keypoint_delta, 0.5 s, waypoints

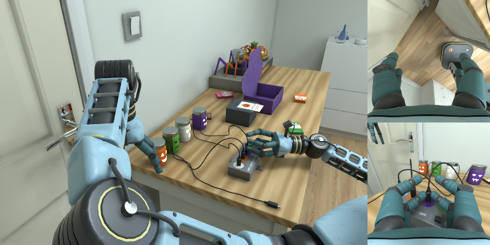R 218 499 771, -100 -3 9, 10 -2 100, 23, tips 18 -20 131, 19 19 131, -19 10 130, -19 -11 131. L -135 384 495, 0 100 0, 98 0 21, 112, tips 19 66 131, 19 -66 131, -19 -66 131, -19 66 131. Base. Camera 576, -1 47 88, 100 2 0

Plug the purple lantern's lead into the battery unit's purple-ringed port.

R499509501501501499501501499t500500500i500499500m500453452r500548452 L500500501 B500500500
